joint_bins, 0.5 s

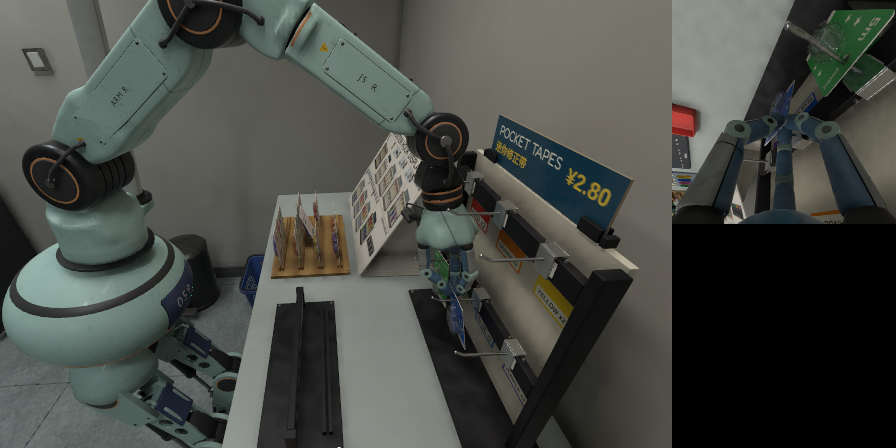R joints 11 39 80 -13 42 1, 612 -161 145, 18 -21 -96, 98 -2 19, 0, tips 0 -8 147, 5 4 146, -6 4 146. Torso joints 287. Base. Camera 400 -563 530, 3 85 -53, 100 -5 -2

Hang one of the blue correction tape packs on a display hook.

129 125 139 127 100 132 13 128 128 128 128 128 128 128 128 128 128 128 128 128
